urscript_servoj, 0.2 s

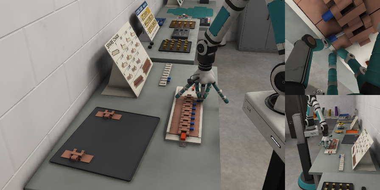R joints 64 21 129 0 30 45, 235 -357 31, 0 0 -100, -32 -95 0, 20, tips 0 -18 146, 112 -37 130, 11 15 146, -11 15 147, -110 -36 132. Torso joints 712. Base. Camera 632 745 703, -9 -86 -50, -99 11 -2
servoj([1.1138, 0.3659, 2.2561, 0.0008, 0.5191, 0.7824])
rq_move(222)
set_thumb([0.000, -0.018, 0.146])
set_index([0.112, -0.037, 0.130])
set_middle([0.011, 0.015, 0.146])
set_ring([-0.011, 0.015, 0.147])
set_little([-0.110, -0.036, 0.132])
set_torso([0.712])
set_base([0.000, 0.000, 0.0000])

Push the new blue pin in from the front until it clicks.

servoj([1.0890, 0.3838, 2.2238, 0.0012, 0.5297, 0.8110])
rq_move(223)
set_thumb([0.000, -0.018, 0.147])
set_index([0.112, -0.037, 0.129])
set_ring([-0.011, 0.015, 0.146])
set_little([-0.113, -0.037, 0.130])
set_base([0.000, 0.000, -0.0003])
